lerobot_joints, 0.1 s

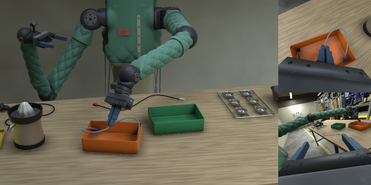R joints 17 30 32 132 -70 85 -20, 541 -370 240, 39 92 -7, 92 -39 -2, 110. L joints 95 8 -100 46 -83 45 -3, 1153 -67 97, 55 -37 -75, -64 -76 -10, 4. Torso joints 490. Camera 2577 57 886, -91 -1 -42, 0 100 -1
{"right_j1.pos": 16.6, "right_j2.pos": 30.3, "right_j3.pos": 31.6, "right_j4.pos": 131.9, "right_j5.pos": -70.3, "right_j6.pos": 85.0, "right_j7.pos": -20.1, "right_grip.pos": 100, "left_j1.pos": 95.5, "left_j2.pos": 8.3, "left_j3.pos": -100.4, "left_j4.pos": 46.3, "left_j5.pos": -83.2, "left_j6.pos": 44.8, "left_j7.pos": -3.1, "left_grip.pos": 3, "t1.pos": 489.7}

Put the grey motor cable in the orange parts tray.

{"right_j1.pos": 16.7, "right_j2.pos": 30.3, "right_j3.pos": 31.6, "right_j4.pos": 131.9, "right_j5.pos": -70.3, "right_j6.pos": 85.0, "right_j7.pos": -20.1, "right_grip.pos": 100, "left_j1.pos": 94.4, "left_j2.pos": 5.4, "left_j3.pos": -100.7, "left_j4.pos": 41.3, "left_j5.pos": -82.0, "left_j6.pos": 48.2, "left_j7.pos": -2.0, "left_grip.pos": 0, "t1.pos": 489.7}
